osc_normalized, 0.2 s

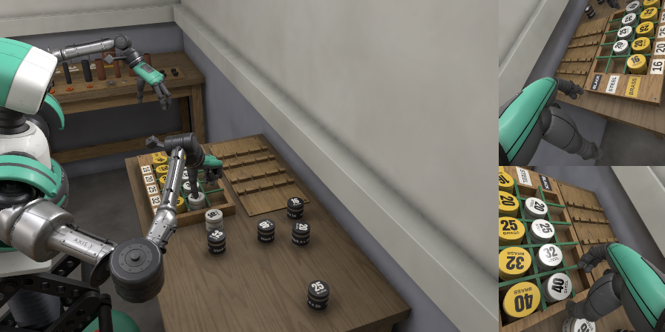R 485 -45 957, 0 0 -100, 70 71 0, 57, tips 15 11 124, 24 82 125, 6 83 125, -10 40 66, -21 39 59. L 426 392 1041, -2 0 -100, -71 70 1, 93, tips 15 7 124, 24 -101 126, 7 -101 125, -10 -40 66, -21 -39 60. Base. Camera 280 -1004 1642, 29 79 -54, 94 -34 -1

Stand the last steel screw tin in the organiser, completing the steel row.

[0.027, -0.246, -0.031, 0.000, 0.000, 0.000, -0.18, 0.000, 0.000, 0.000, 0.000, 0.000, 0.000, 0.000, 0.000, 0.000, 0.000, 0.000, 0.000, 0.000, 0.000, 0.000, 0.000, 0.000, 0.000, 0.000, 0.000, 0.000, -0.94, 0.000, 0.000, 0.000, 0.000, 0.000, 0.000, 0.000, 0.000, 0.000, 0.000, 0.000, 0.000, 0.000, 0.000, 0.000, 0.000, 0.000, 0.000]
